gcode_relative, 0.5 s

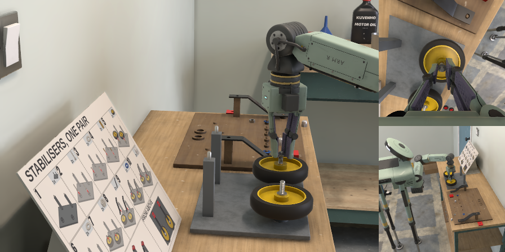R 601 128 102, 0 -1 -100, -97 -24 0, 17. Base. Camera 785 1391 551, 2 -95 -30, -100 -2 0

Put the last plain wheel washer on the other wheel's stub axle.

G91 G1 X0.0 Y0.1 Z-13.9 A0.0 B0.0 C0.0 S12.7
